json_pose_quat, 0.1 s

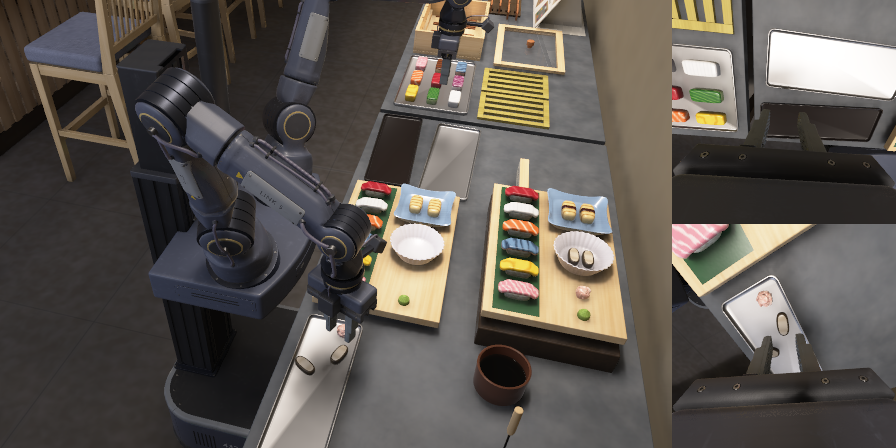R 335 -365 936, 1 0 -100, 92 -39 1, 30. L 413 459 1031, 0 0 -100, -1 -100 0, 37. Base. Camera 477 -1025 1753, -17 74 -65, 97 25 2
{"right": {"position": [0.335, -0.365, 0.936], "rotation": [0.003, 0.834, 0.552, 0.001], "gripper": 0.030}, "left": {"position": [0.413, 0.459, 1.031], "rotation": [0.000, -1.000, 0.003, -0.001], "gripper": 0.037}, "base": [0.000, 0.000, 0.000]}

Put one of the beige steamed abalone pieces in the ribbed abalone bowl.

{"right": {"position": [0.335, -0.364, 0.923], "rotation": [0.003, 0.829, 0.559, 0.001]}, "left": {"position": [0.412, 0.460, 1.031]}}
